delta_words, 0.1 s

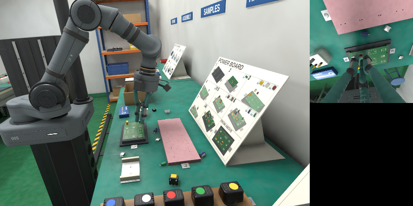R -86 344 701, -23 97 -2, 58 12 -81, 13. Base. Camera 396, -3 36 93, 100 7 0

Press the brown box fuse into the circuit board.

R left 6 near 2 tipleft 1 close 5 B500500500
